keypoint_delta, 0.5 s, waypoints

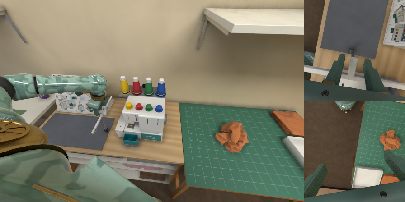R 430 71 25, 0 100 0, -27 0 96, 110. L -309 502 429, -31 95 3, 11 0 99, 36. Base. Head 30 45. Camera 730, 0 70 71, 100 0 0

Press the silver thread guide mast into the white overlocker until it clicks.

R500500500 L500505500497500464505500535
